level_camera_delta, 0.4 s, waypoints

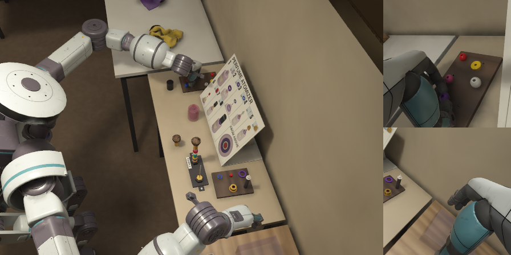R 159 1112 413, 0 100 0, 91 0 41, 119, tips 21 -14 152, 30 130 154, 6 130 155. L 50 1397 1312, 0 100 3, -34 3 -94, 4, tips 24 -39 132, 27 -73 134, 8 -53 89. Camera 1409, 2 81 59, 100 -3 0

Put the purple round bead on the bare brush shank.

R500500500t500500500 L507443456500509500496t501492498i501508497m501500493
